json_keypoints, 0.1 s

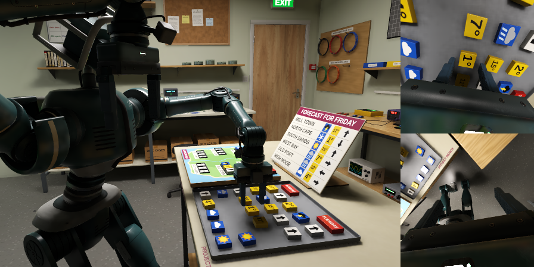R 358 -213 366, 0 0 -100, 0 -100 0, 110. L 493 160 46, 1 0 -100, 85 52 1, 50. Base. Camera 648 -583 433, -40 89 -22, 92 40 -2
{"right": {"points": [358.0, -213.4, 485.7, 357.9, -148.4, 365.7, 358.0, -278.4, 365.7]}, "left": {"points": [491.6, 160.5, 166.5, 522.5, 178.6, 46.7, 463.0, 142.0, 46.2]}, "base": [0.0, 0.0, 0.000]}

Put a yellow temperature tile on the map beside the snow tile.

{"left": {"points": [491.0, 161.3, 159.5, 521.8, 179.7, 39.7, 462.5, 142.6, 39.2]}}
